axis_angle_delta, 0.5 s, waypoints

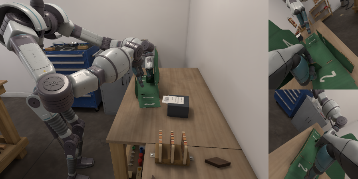R 627 -116 123, 27 -3 -96, 2 100 -3, 83, tips 22 -12 152, 22 128 153, 9 54 93. L 703 96 39, 9 0 -100, -3 100 0, 0, tips 24 -47 132, 29 -66 134, 9 -57 76. Base. Camera 584 -1106 559, -1 89 -45, 100 -2 -6

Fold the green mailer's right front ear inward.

right position: -4.3 -4.7 -0.2; rotation: -0.89 0.39 0.25 0.3; gripper: 6.7; thumb: 0.0 1.5 0.3; index: 0.0 -1.2 0.3; middle: 0.0 0.0 -0.3
left position: -0.1 0.1 -2.5; rotation: 0.08 0.98 -0.17 1.6; gripper: 0.0; thumb: 0.2 -1.6 -0.7; index: 0.2 1.4 -0.7; middle: 0.0 0.2 0.3
base: 0.0 0.0 0.0
